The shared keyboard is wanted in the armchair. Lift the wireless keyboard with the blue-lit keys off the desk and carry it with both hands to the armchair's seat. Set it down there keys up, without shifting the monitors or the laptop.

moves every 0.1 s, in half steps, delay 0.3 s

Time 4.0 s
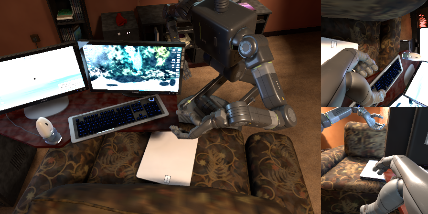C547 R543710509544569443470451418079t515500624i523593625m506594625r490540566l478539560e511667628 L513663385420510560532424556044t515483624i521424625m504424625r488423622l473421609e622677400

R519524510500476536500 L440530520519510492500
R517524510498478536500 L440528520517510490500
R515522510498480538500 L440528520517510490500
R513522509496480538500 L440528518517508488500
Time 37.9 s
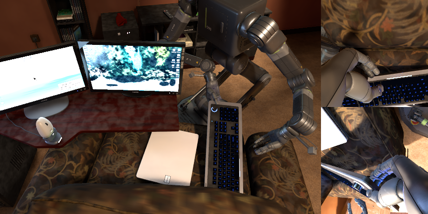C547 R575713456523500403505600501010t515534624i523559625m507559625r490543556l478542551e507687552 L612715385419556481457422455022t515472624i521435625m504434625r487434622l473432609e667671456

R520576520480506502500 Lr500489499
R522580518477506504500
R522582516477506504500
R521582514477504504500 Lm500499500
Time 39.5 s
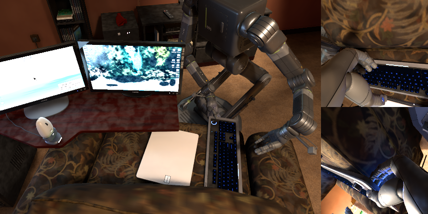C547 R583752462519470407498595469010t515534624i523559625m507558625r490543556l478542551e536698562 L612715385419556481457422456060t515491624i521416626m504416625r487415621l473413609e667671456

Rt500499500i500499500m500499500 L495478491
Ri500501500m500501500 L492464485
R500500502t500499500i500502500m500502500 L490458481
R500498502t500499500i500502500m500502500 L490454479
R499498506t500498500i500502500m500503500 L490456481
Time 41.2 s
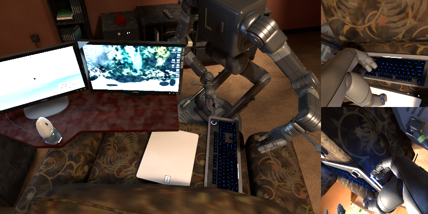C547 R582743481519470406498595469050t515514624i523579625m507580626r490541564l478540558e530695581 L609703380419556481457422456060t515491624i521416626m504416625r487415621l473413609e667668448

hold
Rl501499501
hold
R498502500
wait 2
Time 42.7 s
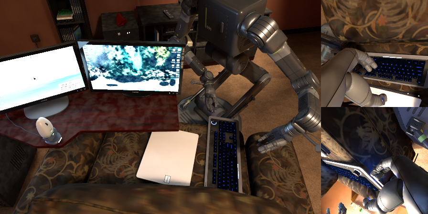C547 R581742481519470407498595469050t515514624i523579625m507580626r490540566l479539560e529695582 L609703380419556481457422456060t515491624i521416626m504416625r487415621l473413609e667668448

done
